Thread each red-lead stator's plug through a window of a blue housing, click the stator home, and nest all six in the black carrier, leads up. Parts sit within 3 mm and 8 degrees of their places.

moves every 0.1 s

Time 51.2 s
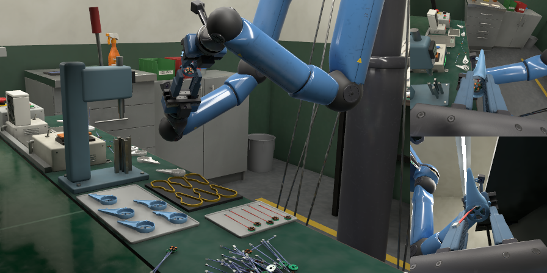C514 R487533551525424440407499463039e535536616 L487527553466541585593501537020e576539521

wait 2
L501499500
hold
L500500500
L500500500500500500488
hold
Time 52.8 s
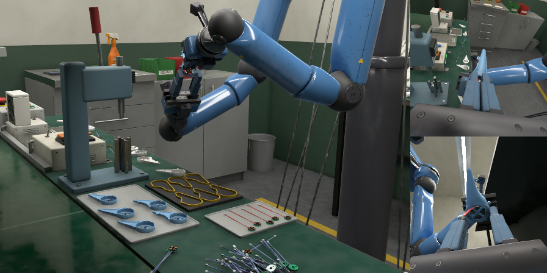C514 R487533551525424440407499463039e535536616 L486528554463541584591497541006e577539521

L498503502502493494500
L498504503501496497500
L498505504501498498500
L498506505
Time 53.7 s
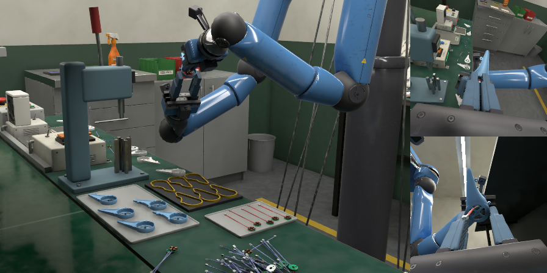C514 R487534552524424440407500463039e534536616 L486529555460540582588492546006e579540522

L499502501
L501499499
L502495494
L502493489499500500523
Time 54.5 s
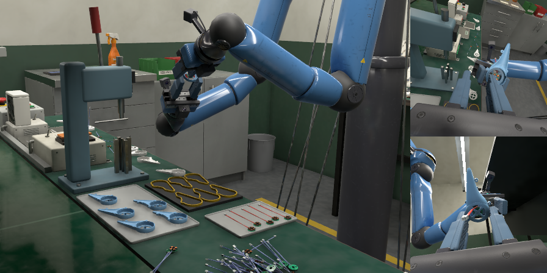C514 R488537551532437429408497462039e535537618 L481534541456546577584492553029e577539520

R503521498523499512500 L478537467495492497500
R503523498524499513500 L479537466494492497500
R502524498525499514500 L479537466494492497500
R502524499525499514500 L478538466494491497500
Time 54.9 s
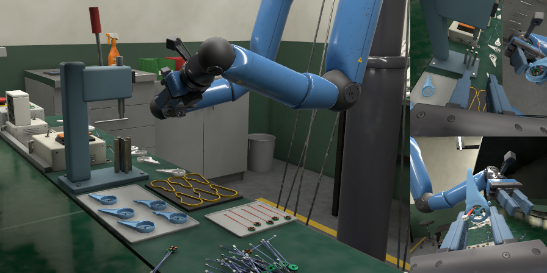C514 R489547550542475412409493459039e538538621 L472551526450554568577492563029e573539518

R502524500525499514500 L478538466494491497500
R502524501526499514500 L479537466494491497500
R501524502526499514500 L479537466494491497500
R501524502525499513500 L479538466494492497500
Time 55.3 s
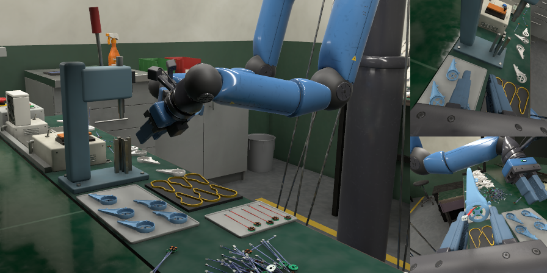C514 R490558550543520412411492454039e541538623 L462568511445562556568494573029e567537514

R501524502525499513500 L479538466494492497500
R500524503525499514500 L479537466494491497500
R499524504525498514500 L480535467494491497500
R499523505525498514500 L482532470494492497500
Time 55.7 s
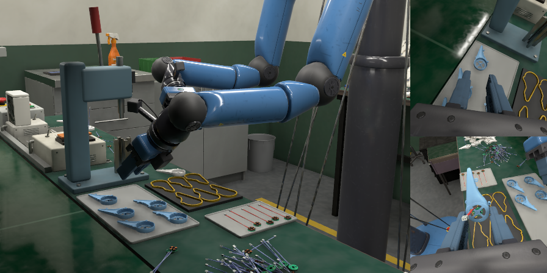C514 R490569552537559428414492449039e543539622 L453584497442568544558498581029e559534509

R499522506525499514500 L486524478495494498500
R499522506525499514500 L491515486497496499500
R499521506525499514500 L496506493
R498520507525499514500
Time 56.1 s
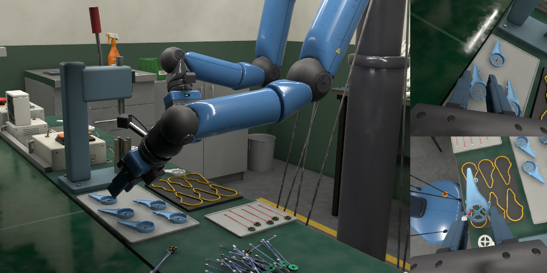C514 R489579554522588458417494445039e544539620 L450590492441571539555500584029e553531505

R498519508525499514500
R498519507525500513500
R498523506522500512500
R498526505517499510500
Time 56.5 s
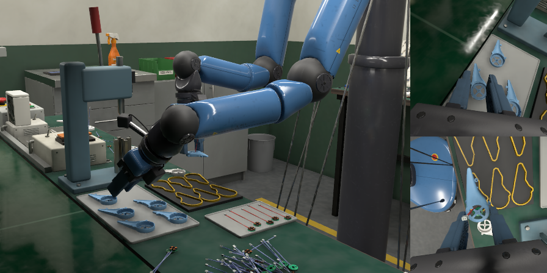C514 R488589557504600492418499443039e545538616 L450590491441571539554500584029e554532506

R499528504511499506500
R500527502505500503500
R500520501 L500500500
R500511501500500500500
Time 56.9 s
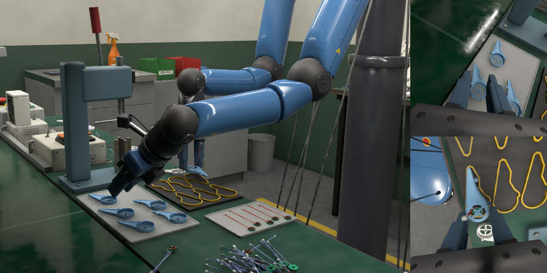C514 R488599558500600499418499443039e545538615 L450590491441571539554500584029e553531505

R500505500
hold
hold
hold
R501501500 L496504503
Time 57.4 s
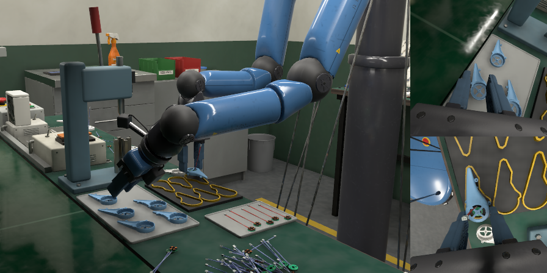C514 R488600558500600499418499443039e545538615 L450590491441571539554500584029e553531505

R500503500 L490510507
R500505500500500499500 L484517511
R500506500 L481522513
R500506500 L483521511
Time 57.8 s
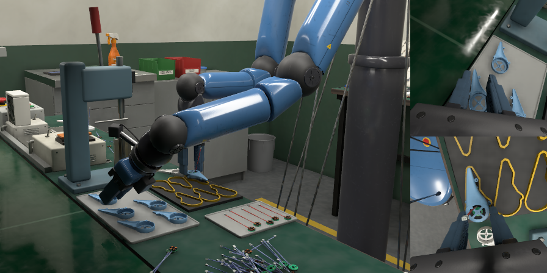C514 R488602558501600499418500443039e544538614 L443597496441571539555500584029e546528504

R500504500 L487517508
R500501500 L493511505
R500500500 L497506502
hold
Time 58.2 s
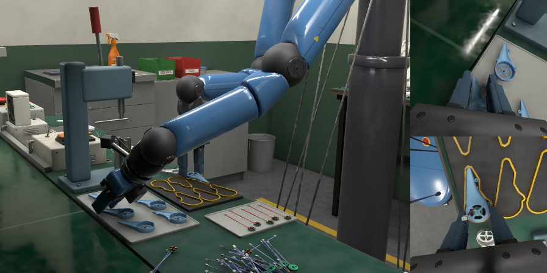C514 R488603558501600499418500443039e544538614 L439603498441571539555500584029e539523503

hold
hold
R500500500501500500510 L500501500500500500482
R500500500501500500503
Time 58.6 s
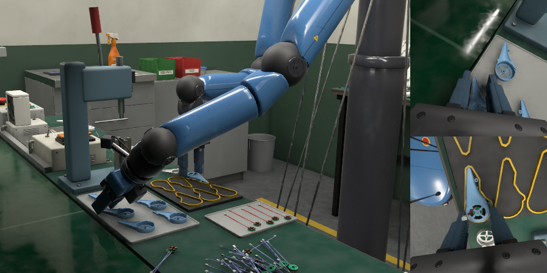C514 R488603558501600500418500443039e544538614 L439603498441570539555500584029e539523503

hold
hold
hold
hold
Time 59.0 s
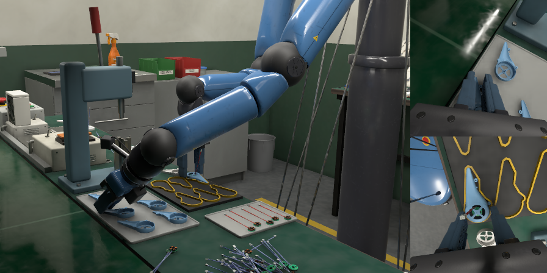C514 R488603558501600500418501443042e544538614 L439603498441571539555500584016e539523503

L500499500500500500494
hold
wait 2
R500495500 L501495500
R500488500 L502488502501501501500
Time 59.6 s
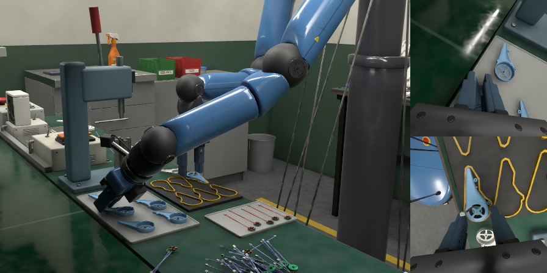C514 R488602558501600500418501443042e544538614 L439601498441570539555500584015e539524503

R500476501 L508479507504502505500
R501464500 L515470512507504511500
R501457499498500499500 L525463518512507516500
R502455497496500496510 L532459523515509521500
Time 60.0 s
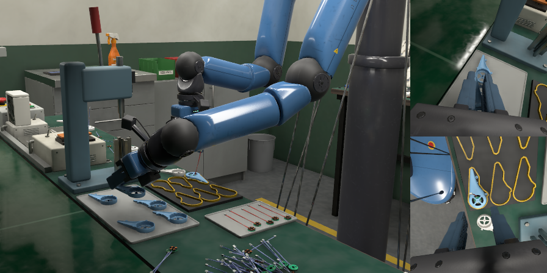C514 R488586558502600497418500443042e544538614 L448588504433553552561500579015e553532507

R502463494491500492500 L535458525517510523500
R502474490484500488500 L535458525518510523500
R503482487479500484500 L535457525518510524500
R504486486477500482500 L537457525517510524500
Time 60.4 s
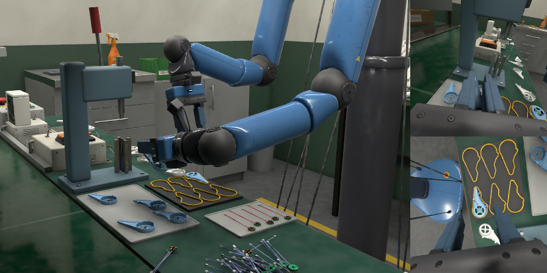C514 R489574553521594472418501442052e540537614 L463569515430513570571504570015e569537512

R504486485476500482500 L538457524517510524500
R504485485475501482500 L539457523518510524500
R503485485475501481500 L540457522518510524500
R503485486475500481500 L540458522517510523500
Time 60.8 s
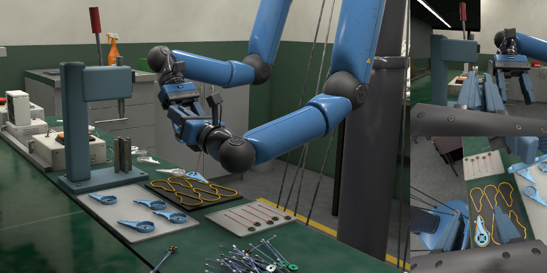C514 R491568546545567441419503442052e536537616 L481550525444471578578514561015e577539517

R503484487475500482500 L539460520517510522500
R502483487475500482500 L536464518516509521500
R502482487475500482500 L528472513512507517500
R502482489476500482500 L518482508508505511500
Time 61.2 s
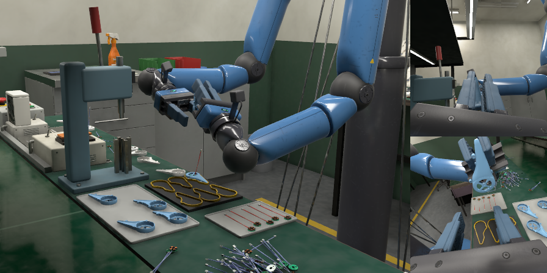C514 R492560540558526423419503441052e532536616 L495536532465444575580523556015e582540521

R501482490477500482500 L509492504
R500484491478500484500 L503498501
R500488493483500488500 L500499500501500501500
R500492496489500492500
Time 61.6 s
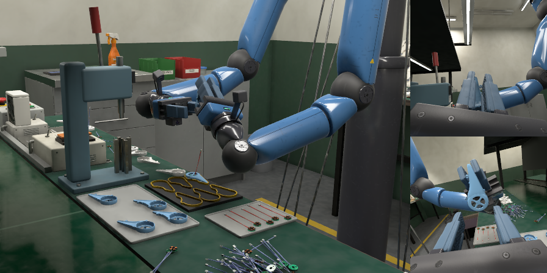C514 R492554537560490420420503440052e526533614 L496535533467440573580524555015e582540521

R500496498495500496500 L500500500500500500500
R501499500
hold
hold
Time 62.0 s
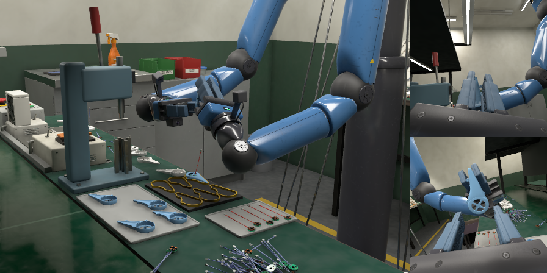C514 R492554537559486421420503440052e525533613 L496535533467441573580524555015e582540521

R502499497499501500500
R504499493497501500500
R507499490496501500500
R508498488496501500500
